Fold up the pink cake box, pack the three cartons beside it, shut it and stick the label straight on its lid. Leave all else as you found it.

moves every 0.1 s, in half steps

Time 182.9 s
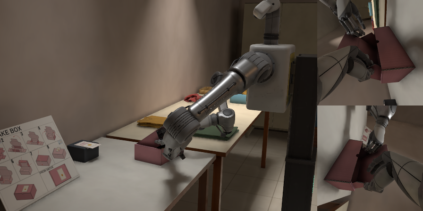C511 R539627736424541550438477425038t514521634i525575636m507575635r488577631e594573807 L501634701422541548459526412000t519451630i526439634m507437635r489436634e523582577

R567484549500502500500t499496500i500504500m500504500r500501500e553476541 Lt505468480
R552492571497504497500t500499500e580466554 Lt505468480r500503499
R529494571494508487500t499497500i500505500m500505500r500504500e577458551 Lt505468480r500506498
R507490554489512479500t500499500i500502500m500502500r500502500 Lt505468480
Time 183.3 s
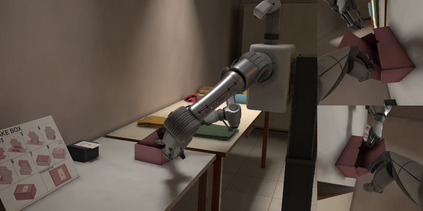C511 R548625749429548552434479428045t513519634i525579636m507579635r488580631e609567817 L501634701422541548459526412000t519451630i526439634m507438635r489437633e523582577

R493486540487514473500t499497500i500504500m500504500r500504500 Lt506468479r500503499
R489484534485516471500t500499500i500501500m500501500r500502500 Lt506468479
R487484534484518470500t499497500i500504500m500504500r500504500 Lt506468479i495524487
R488484536484518470500t500500499i500501500m500501500r500501500e502432518 Lt506468479
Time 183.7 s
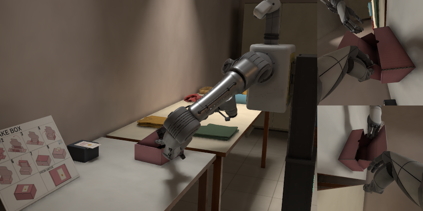C511 R546624757448567552422487439050t513516634i525583636m507583636r488583631e612555822 L501634701422541548459526412000t519451630i525439634m507438635r489436633e523582577

R482486536484516470500t500497500i500504500m500504500r500504500 Lt506468479
R475488531484516468500t500499500i500501500m500501500r500501500 Lt506468479m500506497
R467490526484516468500t499496500i500504500m500504500r500504500 Lt506468479
R458490520484516470500t500499500i500501500m500501500r500501500 Lt506468479
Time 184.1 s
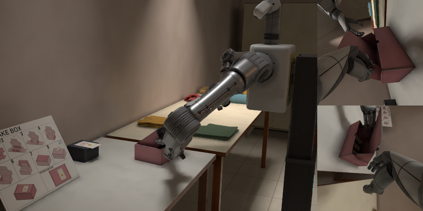C511 R541622764471583548414500450056t513514634i525586636m507586636r488586631e611541824 L501634701422541548459526412000t519451630i525439634m507437634r489436633e523582577

R454492519485516471500t499497500i500504500m500504500r500504500 Lt506468479
R454492519485518471500t500499500i500501500m500501500r500501500e456438487 Lt506468480
R454492521484518470500t499496500i500504500m500504500r500504500
R452492520484516470500t500499500i500501500m500501500r500501500
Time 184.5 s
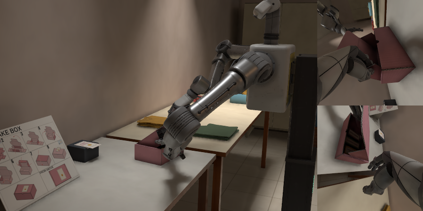C511 R531621768497592540409514460062t512511634i525589636m507589636r488589631e602529821 L501634701422541548459526412000t519451630i525439634m507437634r489436633e523582577

R454494521484516470500t499496500i500504500m500504500r500504500
R454494521484518470500t500499500i500501500m500501500r501501500
R452496514484518470500t499496500i500504500m500504500r501504500 Lt506468479i496525487m499506498
R449500500484516470500t500499500i500501500m500502500r500501500
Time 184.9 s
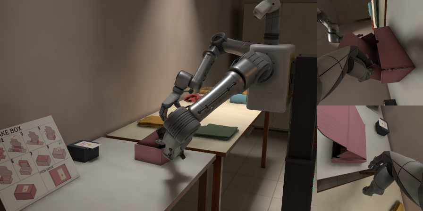C511 R523621771519594529410528467066t512509634i525591636m507591636r489592631e592518815 L501634701422541548459526412000t519451630i525439634m507437635r489436633e523582577

R441506480485516471500t499496500i500505500m500505500r500504500
R435510462485518471500t500498500i500502500m500502500r500502500
R431512450486518469500t499495500i500505500m500504500r500505500
R432514448485518471500t500498500i500502500m500502500r500502500
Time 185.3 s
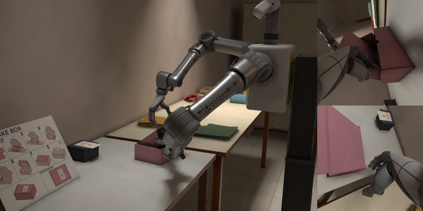C511 R508623762546588513416547475076t511504634i525596636m507596636r489597631e573515800 L501634701422541548459526412000t519451630i524439634m506437635r489436633e523582577

R436514448485516473500t499495500i500505500m500505500r500505500
R443514453487514473500t499493500i500507500m500507500r500507500e434558426
R460508465490512481500t499491500i500509500m500509500r500509500
R481502482495506492500t499495500
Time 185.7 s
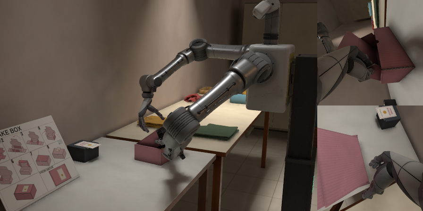C511 R497626753561580499422559478094t510495634i525605636m507605636r489605631e559526786 L501634701423541548459526412000t519451630i524439634m506437635r489436633e523582577

R495500496497502497500t500499500
hold
R504498501
hold
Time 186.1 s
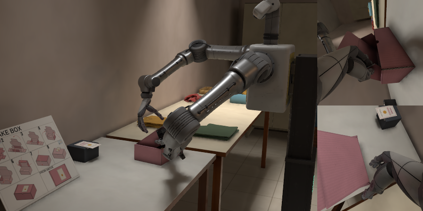C511 R497626753561579499423560477095t510496634i525607636m507606636r489607631e558527785 L501634701422541548459526412000t519451630i524439634m506437635r489436633e523582577

hold
Lt506468479r501503500
Lt506468479
Lt506468479r500501500
Lt506468479r500498500
R503498503 Lt506468479
Lt506468479r500501500
Lt507469480i497523488m500504499r500510496
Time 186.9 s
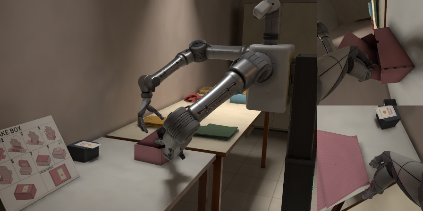C511 R497626753561579499423559477095t510496634i525607636m507606636r489607631e559527785 L501634701422541548459526412000t519451630i524439634m506437635r489435634e523582577

R501506492499502502500
R496528466499504504500 Li497524488m500505499r500505498
R496544449497504503500 Li495525487m500505498r500505498
R504544456497504503500
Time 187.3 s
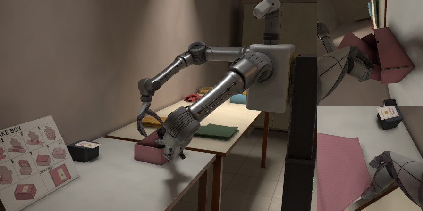C511 R496631747560580497422558478095t510496634i525607636m507606636r489607631e557531782 L501634701422541548459526412000t519451630i524439634m506437635r489437633e523582577

R509530476
R510516491
R507506498
hold
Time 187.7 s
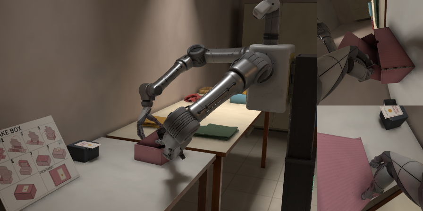C511 R497636744559580495421557479095t510496634i525607636m507606636r489607631e556534782 L501634701422541548459526412000t519451630i525439634m506437635r489437633e523582577

Ri500499500
Lt507468479
hold
Lt506471482i496523488r500504499
Ri500499500 Lt506475486i496520490m500503499r500503499
Lt503484492i498513494m500502499r500502499
L502498501t501496499i500503499m500501500r500501500
Ri500498500 Lt500501500i501500500m500499500r500499500
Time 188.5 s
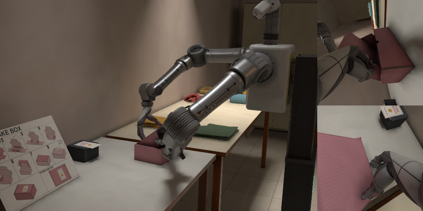C511 R497636744559580495421557479095t510496634i525607635m507606636r489607631e556534782 L501634701422541548459526412000t518453631i525438634m506436635r489436634e523582577

Li500499500
Lt500500499m500499500r500499499
Ri501499500 Lt500500499i500499500m500499500r500499499
L504498501t500501499i500497500m500497500r500497500
